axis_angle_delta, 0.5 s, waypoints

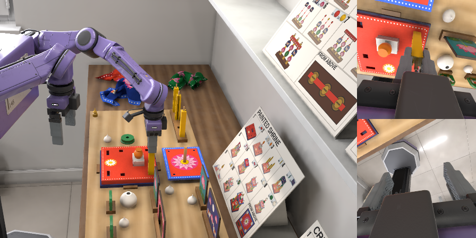R 390 -277 341, 0 0 -100, 0 -100 0, 94. L 603 -30 154, 0 0 -100, 26 -96 0, 19. Base. Camera 798 -1315 1012, -7 87 -50, 99 12 6

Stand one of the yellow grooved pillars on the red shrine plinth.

right position: 0.0 0.0 0.0
left position: 0.0 0.0 -0.1; rotation: -0.12 -0.95 0.27 0.1; gripper: 3.2
